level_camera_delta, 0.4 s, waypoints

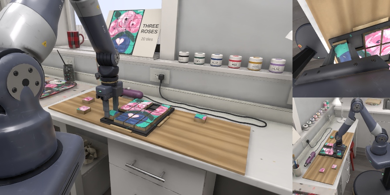R -138 332 707, 0 100 0, 50 -1 86, 44. Base. Camera 381, 0 35 94, 100 -1 0

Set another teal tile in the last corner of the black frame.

R500503501500500500490
